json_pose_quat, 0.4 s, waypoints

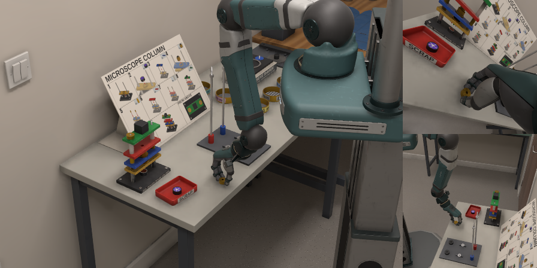R 308 -244 17, 0 0 -100, 68 -73 0, 17, tips 15 32 124, 24 65 125, 7 63 125. Base. Camera 172 1423 1220, 10 -84 -53, -99 -12 0
{"arm": {"position": [0.308, -0.244, 0.017], "rotation": [0.000, 0.930, 0.368, -0.001], "gripper": 0.017, "thumb": [0.015, 0.032, 0.124], "index": [0.024, 0.065, 0.125], "middle": [0.007, 0.063, 0.125]}, "base": [0.000, 0.000, 0.000]}

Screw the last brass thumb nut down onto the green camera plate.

{"arm": {"position": [0.319, -0.246, 0.083], "rotation": [0.000, 0.928, 0.371, 0.002], "gripper": 0.002, "thumb": [0.016, 0.040, 0.123], "index": [0.023, 0.061, 0.125], "middle": [0.006, 0.059, 0.124]}, "base": [0.000, 0.000, -0.001]}
